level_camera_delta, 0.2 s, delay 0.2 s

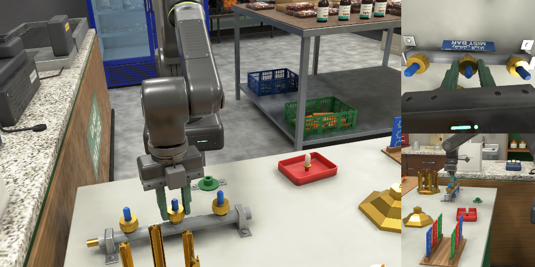R -74 427 548, 0 100 0, 94 0 33, 33. Camera 495, -3 44 90, 100 6 0

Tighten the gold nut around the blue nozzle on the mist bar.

R500501501500602500488
